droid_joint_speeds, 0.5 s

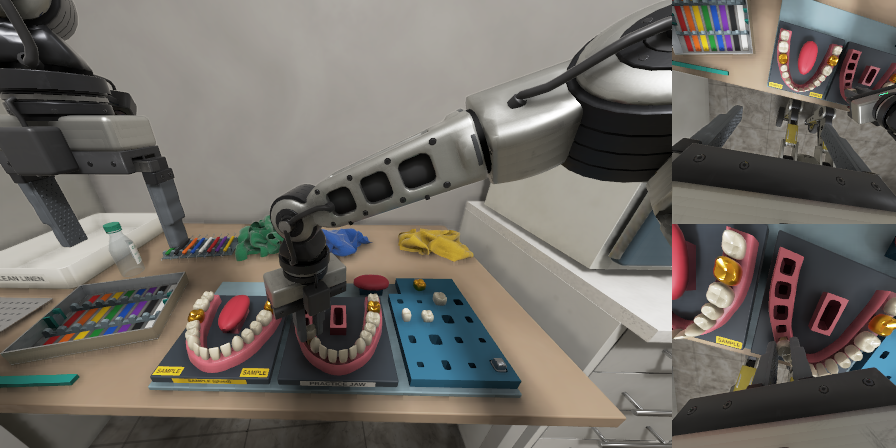R joints 125 -1 -122 92 -51 63 42, 391 47 76, 0 0 -100, 51 -86 0, 18. L joints 139 54 -103 105 -55 108 -126, 352 244 273, 0 0 -100, 0 -100 0, 110. Torso joints 227. Base. Camera 132 1 394, 90 1 -43, 1 -100 0

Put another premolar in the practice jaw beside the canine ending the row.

[-0.06, -0.06, -0.09, 0.00, -0.02, -0.11, 0.00, 1.00, -0.01, 0.00, -0.01, -0.01, -0.01, -0.01, -0.01, 0.00, 0.002, 0.000, 0.000, 0.000]
